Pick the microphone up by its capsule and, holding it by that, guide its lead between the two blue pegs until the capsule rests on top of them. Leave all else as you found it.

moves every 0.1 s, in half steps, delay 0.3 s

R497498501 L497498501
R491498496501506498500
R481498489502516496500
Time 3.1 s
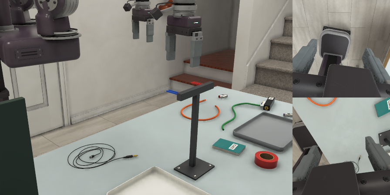C520 R526553467499600500557500418094e477447477 L497554584500600501557500418094e440458574

R467496480503530495500
R455496469504544491500
R445496463503556488500
R438496457503564488500
R437496452502566486500
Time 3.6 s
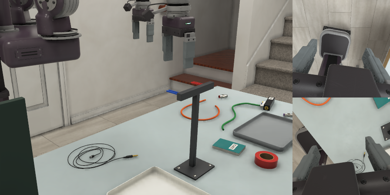C520 R521553463503600502542500409094e473445476 L497554584500600501557500418094e440458574

R433498450500566487500
R431496449497568488500
R434496448495568487500
R432498448493568488500e468484498 Le500502500
R430498447492568489500
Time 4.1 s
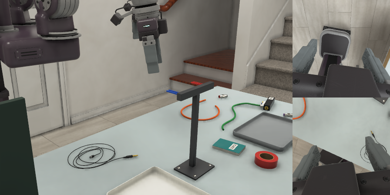C520 R504552451517599498481501402094e459440473 L497554584500600500557500418094e440458574

R437496452491560491500 L498498499
R445496458492550494500
R459496469493536497500
R472496480494522499500
R484496488496512500500
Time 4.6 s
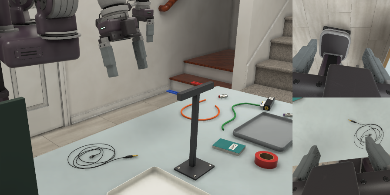C520 R487552437521596479428501431094e449437473 L497554584500600501557500418094e440458574

R494496495
hold
hold
hold
hold
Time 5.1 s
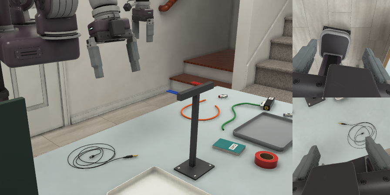C520 R482552433519594473418500443094e444439476 L497554584500600501557500418094e440458574

Re504494495 Le500502500
R495496502
R495496502
hold
hold
R489506495502510501460
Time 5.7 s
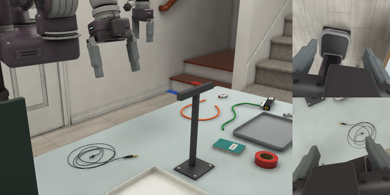C520 R482551433519594473418500443094e444439476 L497554584500600501557500418094e440458574

R482516487504520502460
R473528478505532503460e516516476
R462538473507544503467e523520462
R457548469510554503500e523530456 Le500500500
R456556466510560503500e523540451 Le500496500
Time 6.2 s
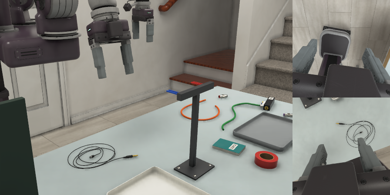C520 R480553432516595473414500449054e445440475 L497554584500600501557500418094e440458574

R458562471510562503500e521548448 Le502496501
R460566477509562500500
R466568479510562498500
R470570484510562498500
R475572488509560495500
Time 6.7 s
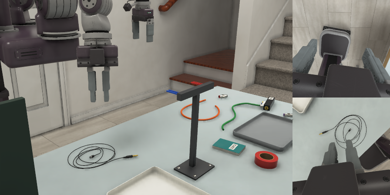C520 R470568424500598479400500498021e452449461 L497554584500600501557500418094e440458574

R479572492507558495500
R486562498507552495500
R491548500504540495500
R495530502502526496500
R496516503502516496500
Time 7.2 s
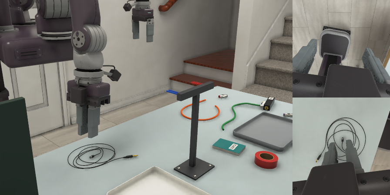C520 R463589420494599491415500553021e455466446 L497554584500600501557500418094e440458574

R497506501
R498500499498502499500
hold
hold
R500510504
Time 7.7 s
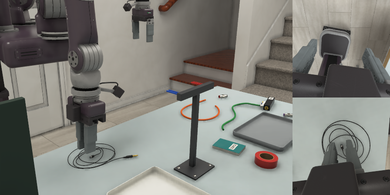C520 R462597420495600496430500572021e456473441 L497554584500600501557500418094e440458574

R502520505
R503524504
R501522503
R499516502
R497508501
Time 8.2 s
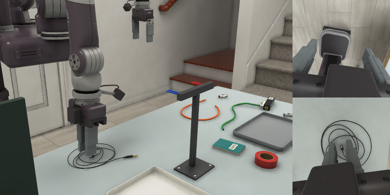C520 R462599420495600495431500572021e456475441 L497554584500600501557500418094e440458574

R498502499
hold
hold
R497498501500500500485
hold
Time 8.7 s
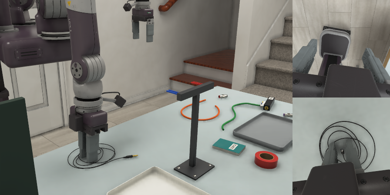C520 R462604420495600495431500572021e457479441 L497554584500600501557500418094e440458574

hold
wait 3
R499486502501500498500
R499472502502498496500
R503456499503486493500
R506442496500472491500
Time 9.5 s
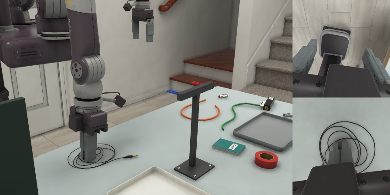C520 R462604420495600495431500572005e457479441 L497554584500600501557500418094e440458574

R511428496484462488500
R517420497468456484500
R522416500459454485500e456450605
R529416500456454486500e468454586
R535418497452454488500e480454561 Le500500500
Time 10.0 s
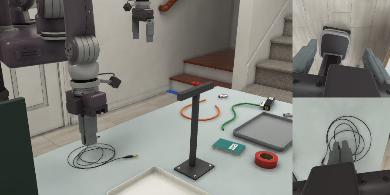C520 R464590419504599490418509557005e455465441 L497554584500600501557500418094e440458574

R541420493452454490500e489458541 Le498500499
R545422493451456492500e497464530 Le496500498
R549422495449458491500e503474517 Le498502499
R553426496447460490500e514484502 Le500504500
R559430497445462489500e525498490
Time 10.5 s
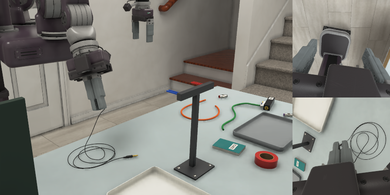C520 R473567418527586456406534507005e446452463 L497554584500600501557500418094e440458574

R567438494445466489500e539510474 Le502498501
R571448492443468490500e554526461
R574464489443470490500e560552458
R575480487443472490500
R561500487448480493500
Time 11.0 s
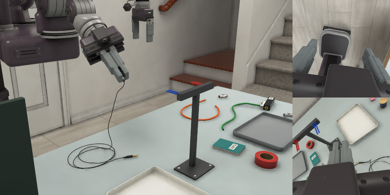C520 R489548417553555435415531457005e451448464 L497554584500600501557500418094e440458574

R541514489456488495500
R523518493470494497500
R511514496483496499500
R503508499491498500500
R497502501
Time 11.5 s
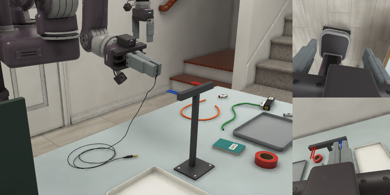C520 R506545413569517430428506430005e466466454 L497554584500600501557500418094e440459574

hold
hold
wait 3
R498500499
hold
R496498500
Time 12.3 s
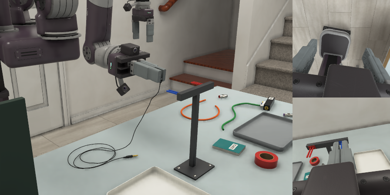C520 R508547413571511430430500429005e468472452 L497554584500600501557500418094e440459574

hold
hold
R504500495
R511504492
R511504490
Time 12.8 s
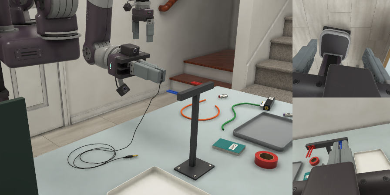C520 R508547412571511430430500429005e468472452 L497554584500600501557500418094e440459574

R511502487
R511500487
R511500487
R511500487
R511498487
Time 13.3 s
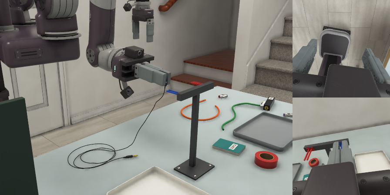C520 R511548410571511430430500429005e470474451 L497554584500600501557500418094e440459574

R511498487
R510502489
R507502490
R505502494
R502500496
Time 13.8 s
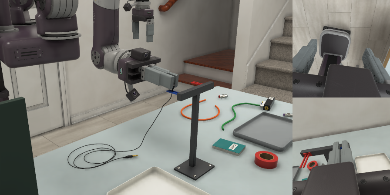C520 R515549406571511430430500429005e471474450 L497554584500600501557500418094e440459574

R499500497
hold
hold
hold
R497498501500500500519
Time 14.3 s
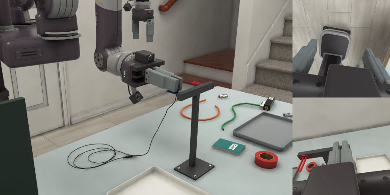C520 R517550404571511430430500429005e471475449 L497554584500600501557500418094e440459574

hold
hold
hold
R494494504
R489490508
R485484513504500502540
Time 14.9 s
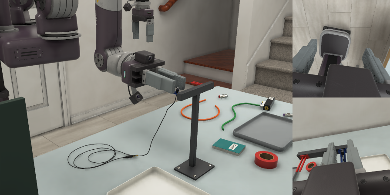C520 R517550404571511430430500429024e471475449 L497554584500600501557500418094e440459574

R480478519509500509540
R473474525516500517540
R468472529523500522530
R467472531524500525500
R466474530525500525500
